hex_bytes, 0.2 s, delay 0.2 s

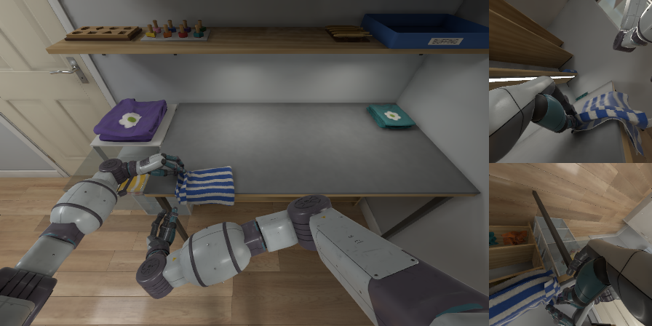R -285 685 341, 9 0 100, -74 67 6, 30, tips 21 33 153, 30 83 155, 6 83 154. L -280 657 533, 72 66 22, -62 75 -21, 0, tips 22 -49 155, 31 -67 156, 4 -58 153. Base. Head 0 49. Camera 1493, 0 75 66, 100 0 0

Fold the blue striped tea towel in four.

8057BE81E7C3899881C977FC8337FE8037D07F98007CF7FD800800800800800800FFF800800800800800800800800800800800800800800
